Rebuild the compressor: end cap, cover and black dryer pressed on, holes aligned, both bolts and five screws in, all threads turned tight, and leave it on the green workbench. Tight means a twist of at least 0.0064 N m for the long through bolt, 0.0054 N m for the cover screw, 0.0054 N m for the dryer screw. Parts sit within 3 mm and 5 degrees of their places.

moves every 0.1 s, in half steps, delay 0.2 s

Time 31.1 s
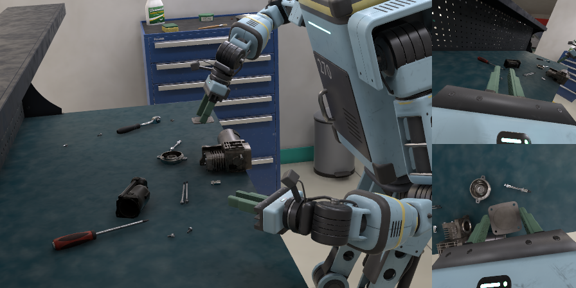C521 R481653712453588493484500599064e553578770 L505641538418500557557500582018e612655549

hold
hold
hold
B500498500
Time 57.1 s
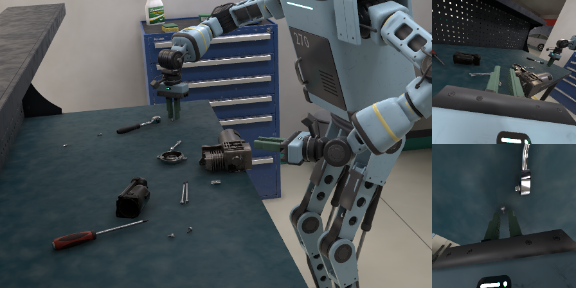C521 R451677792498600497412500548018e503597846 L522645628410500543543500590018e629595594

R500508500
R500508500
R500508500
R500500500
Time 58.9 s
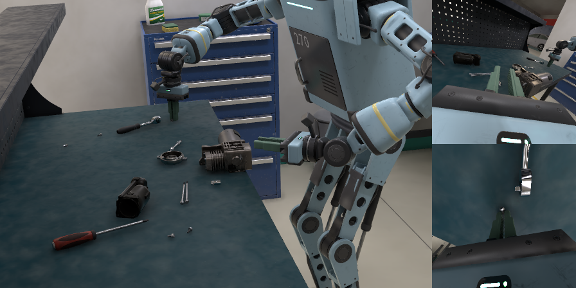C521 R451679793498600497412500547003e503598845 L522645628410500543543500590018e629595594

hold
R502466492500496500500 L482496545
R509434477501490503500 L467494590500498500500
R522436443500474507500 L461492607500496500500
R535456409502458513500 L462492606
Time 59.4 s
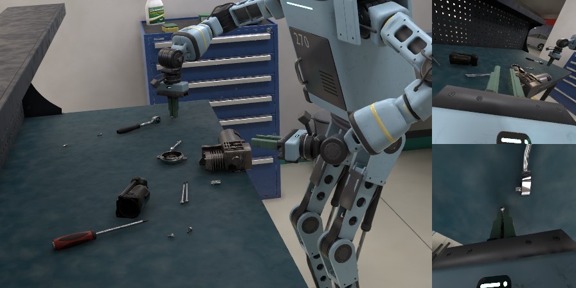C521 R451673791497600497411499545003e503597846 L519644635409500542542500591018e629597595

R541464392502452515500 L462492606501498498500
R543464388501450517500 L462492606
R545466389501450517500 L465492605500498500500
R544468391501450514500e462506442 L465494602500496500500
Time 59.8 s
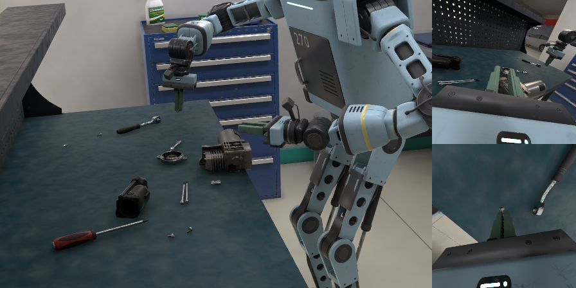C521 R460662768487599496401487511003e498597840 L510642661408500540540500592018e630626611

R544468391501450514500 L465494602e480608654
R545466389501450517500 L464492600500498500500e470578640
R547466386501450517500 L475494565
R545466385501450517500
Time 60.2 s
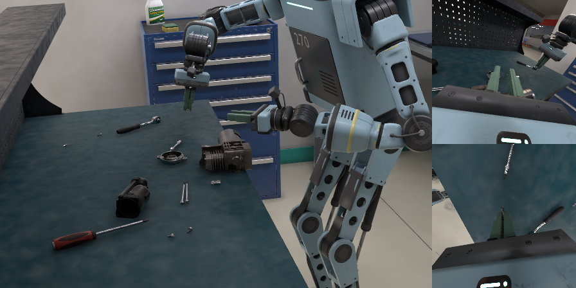C521 R469655744477597490407475473003e490598826 L502640684407500538538500593018e627650644

R546464383501448517500 L502502501
R548464384501448517500
R549466387500450516500
R546466388500450516500
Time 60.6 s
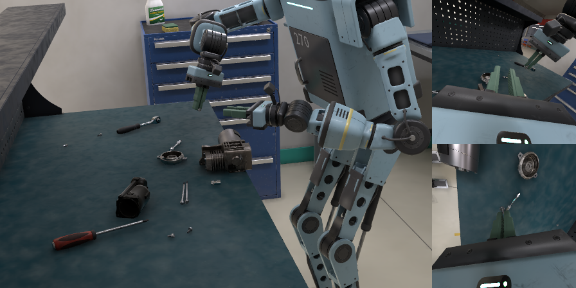C521 R479647718470593481429465439003e483599804 L501640687407500538538500593018e626652648

R547466386501450517500
R547466390502452515500
R530478430501468510500
hold
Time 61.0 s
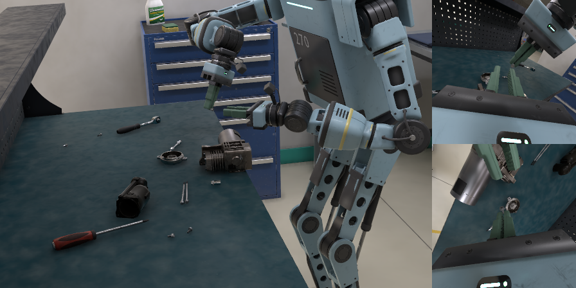C521 R488641696467590472457459419003e481596787 L501640687407500538538500593018e626652647

R499500502
hold
R500500500500500500500
hold
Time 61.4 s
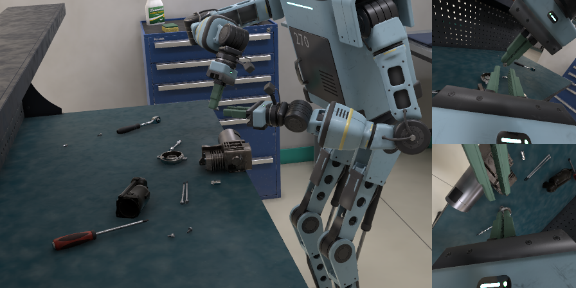C521 R490639691468589469466458416003e481594779 L501640687407500538538500593018e626652647

hold
hold
L490498506500498500500
L480496509
L478496510501498498500
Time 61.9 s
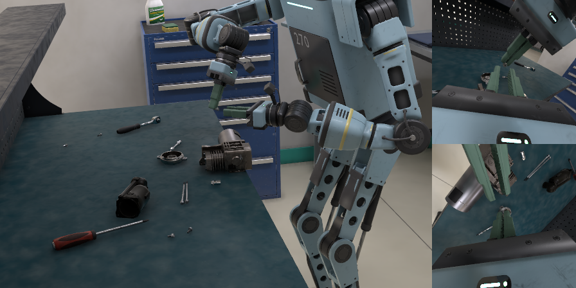C521 R491639690468589469466458416003e481594779 L501640687407500537537500593018e625652649

L480496509
L483498509
L485500505
L491500504
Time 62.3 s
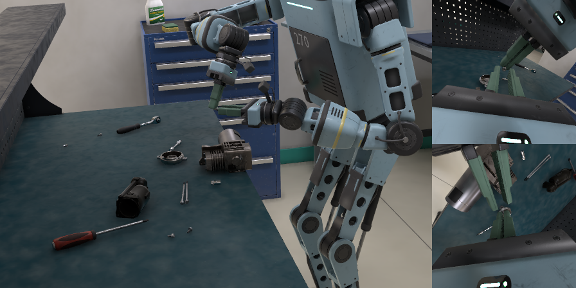C521 R491639690468589469466458416003e481594779 L496639689407500536536500593018e621655654

hold
hold
L501500498500500500482
hold
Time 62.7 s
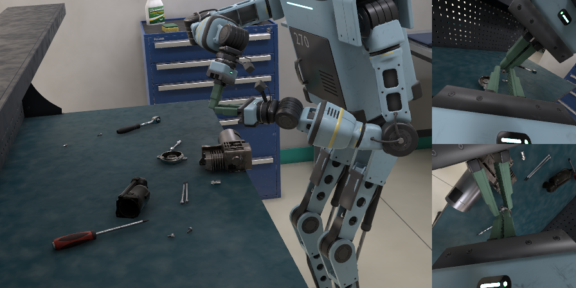C521 R491639690468589469466458416003e481594779 L495639690407500536536500593018e619655655

hold
hold
hold
hold
hold
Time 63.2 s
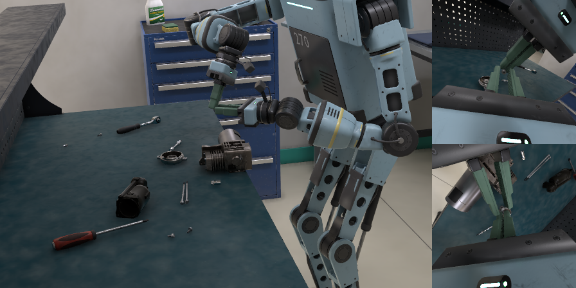C521 R491639690468589469466458416003e481594779 L495639690407500536536500593018e619655654

hold
hold
hold
R500500500500500500513
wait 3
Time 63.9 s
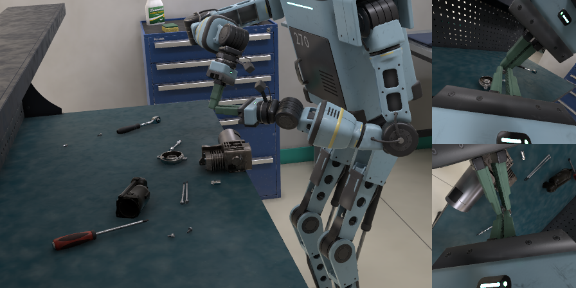C521 R491639690468589469466458416011e481594779 L495639690407500536536500593009e619655654

R502492504
R508478510
R510468511500502500500
R512470507499506497500
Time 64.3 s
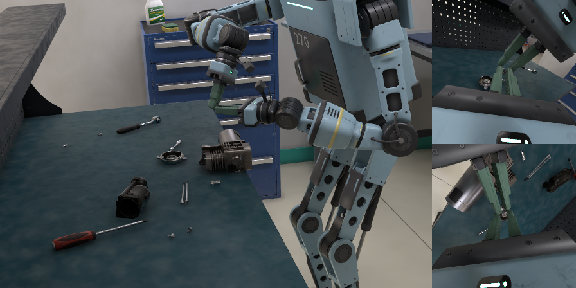C521 R491638691468589469466458416016e481594779 L495639690407500536536500593009e620655654

R511480504498508496500
R506492501 Le503504523
Le504506544
L501500503e504506551
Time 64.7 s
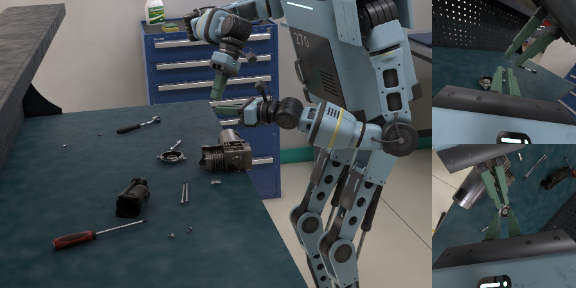C521 R493632692468589469463458417016e480591779 L495639690407500536536500593009e620655654

Le502506555
Le502504559
L500500500e499502564
R501500498499504497484 L509502501501500503500e509498555
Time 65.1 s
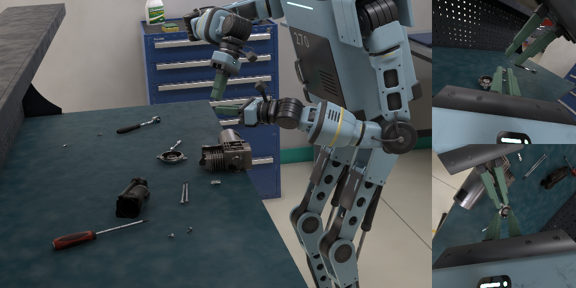C521 R493632692468590469462458418016e480591779 L495639690407500536536500593009e621656665

R506504494495516492500 L536510503504496509500e548490510
R510504487491526488500 L560510508508492519500
R512508484489530487500 L563516503509490517500
R509510482491528488500 L546524493505484508500
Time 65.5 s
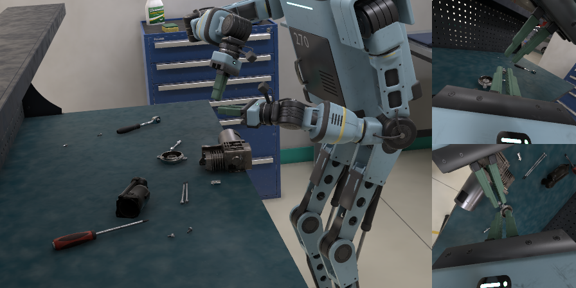C521 R494633692469590469454458422000e481594777 L500640690406495534534500594009e630654670

R505514484491528488500e506514485 L532532489503480502500
R504514486491528488500 L529530490503480502500e505476410
R506514485491526488500 L534530486503480502500
R510518480489532484500 L541536485501476498500e530486501
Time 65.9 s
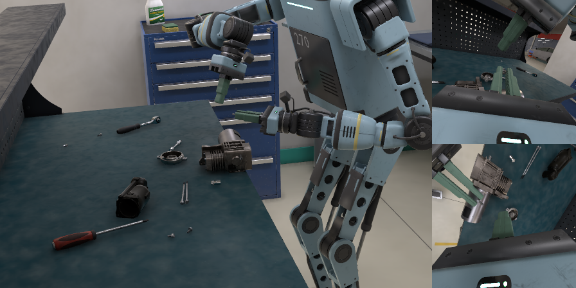C521 R496635688471591470434458438000e482597774 L510646689403489522522497597009e635648647

R513526470484550476500 L558558474499466490500e550484525
R516534461478564471500 L558572465496462484500e554486546
R518536457477570468500 L528564468494468483500e525498543
R516534458477570468500 L498542476497478486500e497508528
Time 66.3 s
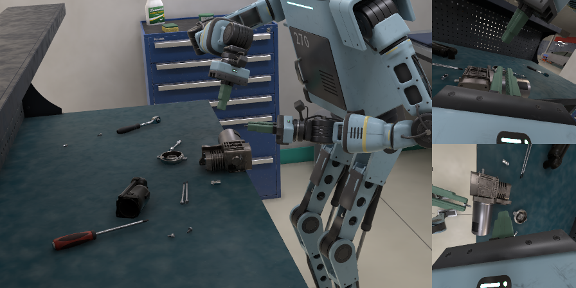C521 R497639683475592469416463461000e485603771 L519654685400491504505496600009e641646648

R514536457477570468500 L491520488
R515542460478564471500 L498506496499498497500
R514554469481552477500
R509554477487536483500
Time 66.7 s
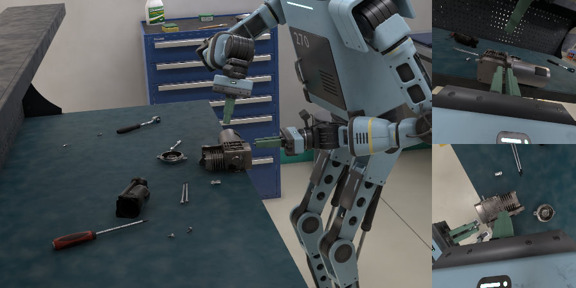C521 R501648673480592465403488522000e495618764 L522664680401501487487500599009e644646654

R503530490493518491500
hold
hold
hold
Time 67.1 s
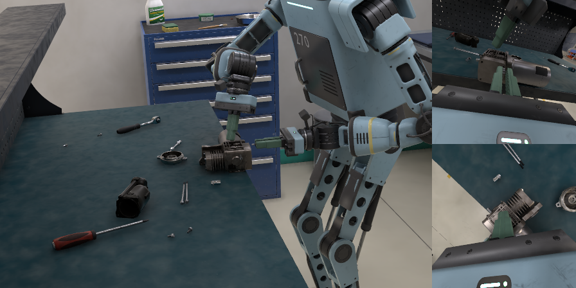C521 R503657669482591462410500544000e500624763 L522664680401501487487500599009e644646654

R500502500
R500508500
R500514500
R500514500
R500512500
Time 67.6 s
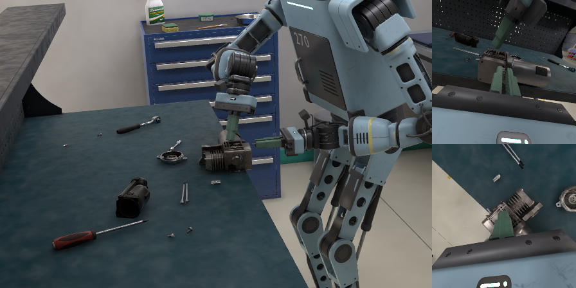C521 R503658669481591462410500544000e500625764 L522664680401501487487500599008e644646654

R500512500
R499514502
R499518502
R499520502
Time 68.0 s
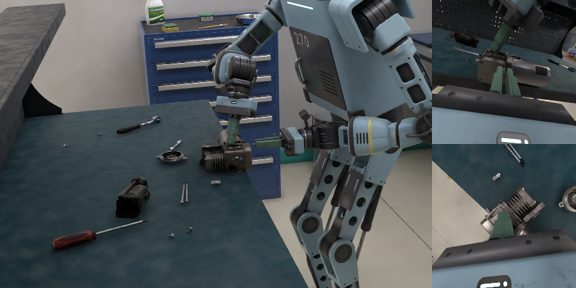C521 R503660669481591462410500544000e500625764 L522664680401501487487500599008e644646654

hold
hold
L497500498
R499522502 L493500496500502500500
L489500496501504498500
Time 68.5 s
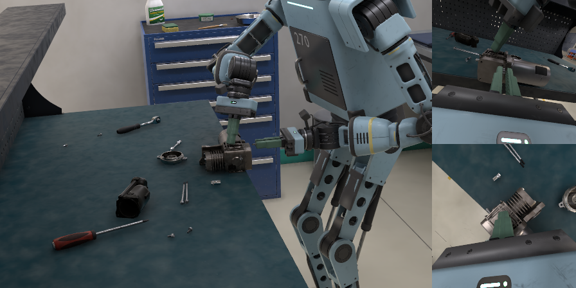C521 R503660669481590461410500544000e500625764 L522664680401501487487500599008e644646654

L487500495501504498500
L487500495
L490500497500502500500
L492500498
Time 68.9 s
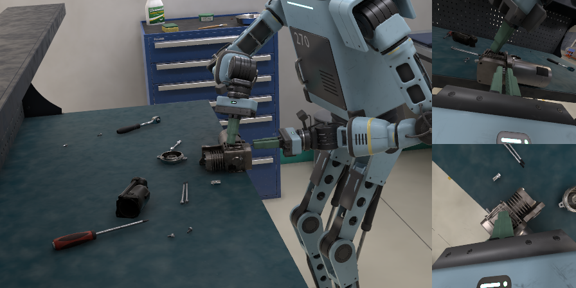C521 R503660669481590461410500544000e500625764 L520664679401502490490500599008e643647654

L498500499
hold
hold
hold
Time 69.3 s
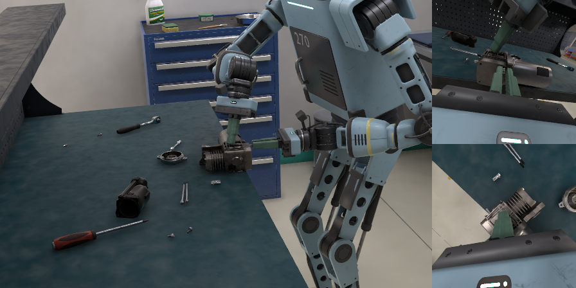C521 R503660669481590461410500544000e500625764 L520664679400502490490500600008e643647653

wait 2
L499500497
L499498495503500499500
hold
L495500497
L492500498
L490500497
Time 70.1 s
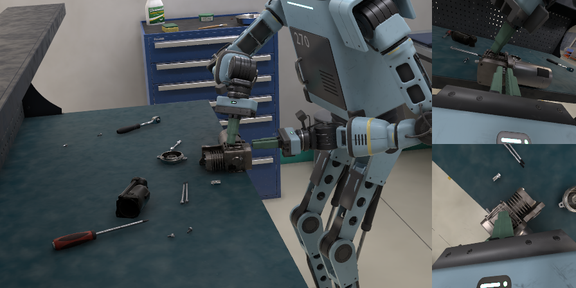C521 R503660669481590461410500544000e500625764 L520664679400502490490499600008e643647653

L492500498
L492500498
L498500499
hold
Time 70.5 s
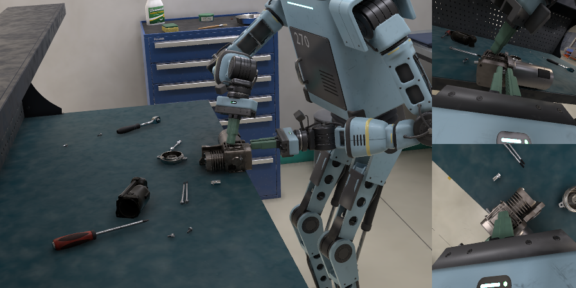C521 R503660669481590461410500544000e500625764 L518664679400502490490499600008e642647654

hold
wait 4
L497500498476500497500
L497500498446502493500
L495500497428502492500
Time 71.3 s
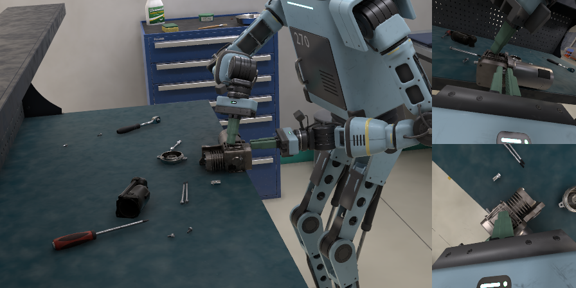C521 R503660669481590461410500544000e500625764 L518664679401502490490506599008e642647654

L495500497422502491500
L495500497422502491500
L495500497430502493500
L493500496458500496500
